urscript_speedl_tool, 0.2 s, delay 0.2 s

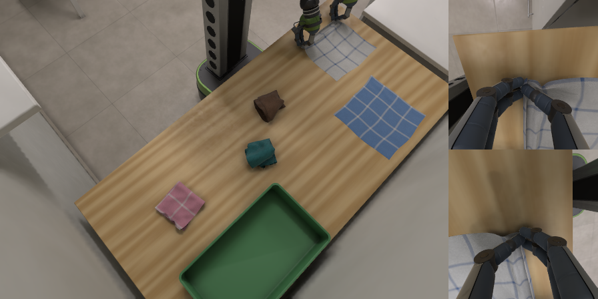R 338 954 824, -2 100 3, -57 -3 82, 0, tips 0 -6 144, 12 3 146, -12 4 147. L 507 953 963, -2 100 3, 57 4 -82, 0, tips 0 5 145, 12 -7 147, -12 -6 147. Base. Camera 1750, 1 94 33, 100 -1 0

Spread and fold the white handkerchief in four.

speedl(in_tool([-0.005, -0.003, -0.054, -0.09, 0.02, 0.00]), a=5) # right
rq_move(255) # right
set_thumb([0.000, 0.000, 0.000]) # right
set_index([0.000, 0.000, 0.000]) # right
set_middle([0.000, 0.000, 0.000]) # right
speedl(in_tool([-0.001, 0.001, -0.050, 0.06, 0.00, 0.03]), a=5) # left
rq_move(254) # left
set_thumb([0.000, 0.000, 0.000]) # left
set_index([0.000, 0.000, 0.000]) # left
set_middle([0.000, 0.000, 0.000]) # left
set_base([0.000, 0.000, 0.00])
